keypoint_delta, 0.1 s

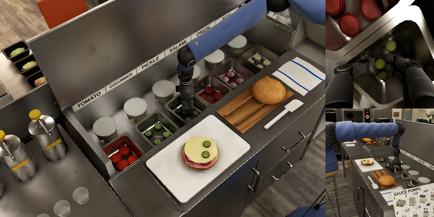R 29 1338 1114, 1 100 -1, 5 -1 -100, 26, tips 0 -25 176, 15 21 178, -15 25 178. Base. Camera 1369, -5 77 64, 100 7 0

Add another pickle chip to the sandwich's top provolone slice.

R500489498500499497500499506t500502499i500501500m500497499 B500500500
